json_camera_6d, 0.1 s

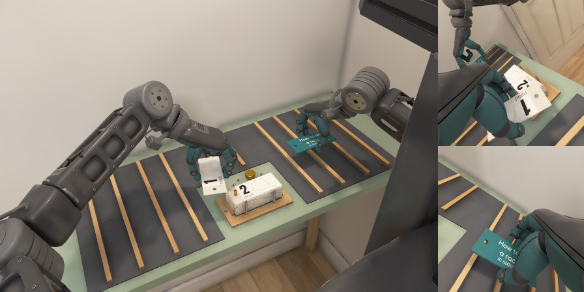R 233 -16 915, -1 78 63, -42 -57 70, 47, tips 15 15 124, 24 77 126, 7 77 126, -10 42 61. L -16 60 811, 7 77 63, -98 16 -8, 48, tips 15 -15 125, 24 -77 126, 6 -77 126, -10 -40 63. Base. Camera 1469, -6 -77 -63
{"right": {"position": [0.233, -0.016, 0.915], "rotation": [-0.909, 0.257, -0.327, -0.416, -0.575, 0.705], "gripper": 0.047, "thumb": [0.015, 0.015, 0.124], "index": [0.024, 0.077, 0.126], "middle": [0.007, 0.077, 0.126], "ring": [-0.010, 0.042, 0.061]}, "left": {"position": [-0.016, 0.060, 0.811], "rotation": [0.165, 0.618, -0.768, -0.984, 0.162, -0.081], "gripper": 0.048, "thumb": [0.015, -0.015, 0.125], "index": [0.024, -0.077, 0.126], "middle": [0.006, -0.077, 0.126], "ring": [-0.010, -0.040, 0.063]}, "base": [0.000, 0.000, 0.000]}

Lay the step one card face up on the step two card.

{"right": {"position": [0.233, -0.016, 0.915], "rotation": [-0.909, 0.256, -0.328, -0.416, -0.575, 0.704], "gripper": 0.032, "thumb": [0.015, 0.019, 0.123], "index": [0.024, 0.075, 0.126], "middle": [0.006, 0.075, 0.125], "ring": [-0.010, 0.042, 0.061]}, "left": {"position": [0.002, 0.060, 0.809], "rotation": [-0.156, 0.634, -0.757, -0.985, -0.042, 0.168], "gripper": 0.033, "thumb": [0.015, -0.017, 0.125], "index": [0.024, -0.076, 0.126], "middle": [0.006, -0.077, 0.126], "ring": [-0.010, -0.040, 0.064]}, "base": [0.000, 0.000, 0.000]}
